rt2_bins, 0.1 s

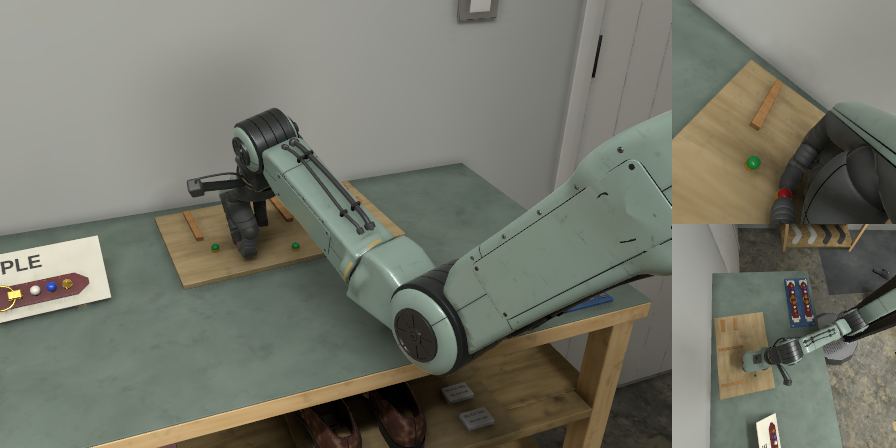R 782 -25 859, 0 0 -100, 94 -33 0, 0, tips 22 41 129, 24 68 130, 8 52 84, -13 49 74. Base. Camera -10 431 1393, 68 -56 -48, -64 -77 -1

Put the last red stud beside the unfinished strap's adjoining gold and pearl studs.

0 128 128 131 128 128 128 255 128 128 128 128 128 128 128 128 128 128 128 128 128 128 128
